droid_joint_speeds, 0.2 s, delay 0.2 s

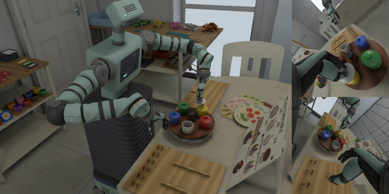R joints 26 90 -14 122 123 -66 -6, 420 -286 941, 0 0 -100, 51 86 0, 52, tips 13 7 105, 20 72 105, 5 72 105. L joints 68 52 -51 107 105 -75 9, 488 67 912, 0 0 -100, -27 96 0, 7, tips 13 -28 104, 21 -46 106, 5 -50 105. Torso joints 203. Base. Camera 819 -1021 1637, -44 72 -53, 87 48 -7

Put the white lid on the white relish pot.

[0.00, 0.00, 0.00, 0.00, 0.00, 0.00, 0.00, 0.36, 0.000, 0.000, 0.000, 0.000, 0.000, 0.000, 0.000, 0.000, 0.000, 0.34, -0.62, -0.20, -0.41, -0.15, -0.03, 0.14, 1.00, 0.000, 0.000, 0.000, 0.000, 0.000, 0.000, 0.000, 0.000, 0.000, 0.000, 0.000, 0.000, 0.00]
